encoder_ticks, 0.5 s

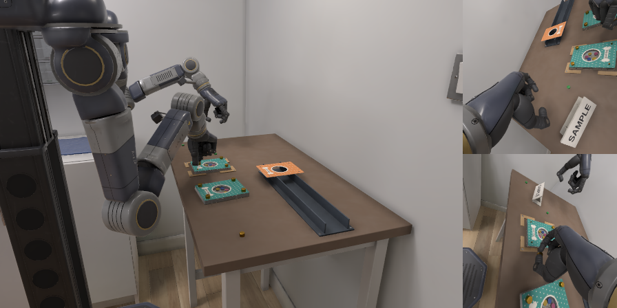R joints 3 10 -49 115 17 -85 -11, 315 72 46, 0 0 -100, 46 89 0, 1, tips 17 35 107, 19 56 108, 7 45 63, -10 43 56, -22 41 51. L joints 85 55 -72 98 80 -82 -41, 432 341 102, 0 0 -100, -71 71 -1, 25, tips 17 -19 106, 16 -74 108, 6 -43 74, -10 -40 66, -22 -39 59. Torso joints 606. Base. Camera 166 -839 416, 25 90 -34, 96 -27 -1
2083,2166,1491,3358,2237,1078,1925,1,17,35,107,19,56,108,7,45,63,-10,43,56,-22,41,51,3017,2669,1233,3166,2961,1118,1577,25,17,-19,106,16,-74,108,6,-43,74,-10,-40,66,-22,-39,59,606,0,0,2048

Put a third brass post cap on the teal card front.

2036,2227,1436,3264,2225,1159,2019,0,20,55,94,23,37,94,7,45,63,-10,44,55,-21,41,52,3018,2668,1233,3167,2961,1118,1578,25,16,-19,107,16,-74,107,6,-43,74,-10,-40,66,-21,-39,59,606,0,0,2048
